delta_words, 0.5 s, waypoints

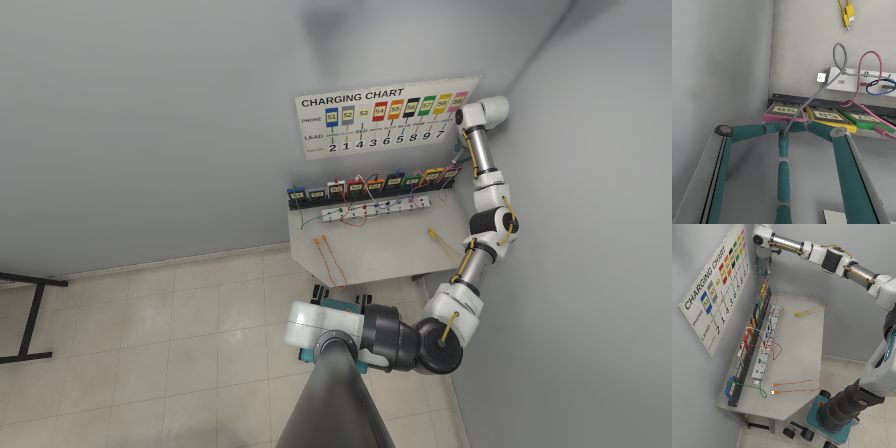R 502 891 622, 8 100 5, -96 6 26, 4, tips 0 -11 199, 8 6 198, -3 1 196. Base. Camera 1078, 0 93 36, 100 0 0

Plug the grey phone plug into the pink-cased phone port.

R right 2 down 1 near 2 tipaway 3 tipleft 3 close 1t500516494i485480491m506497498 B500500500
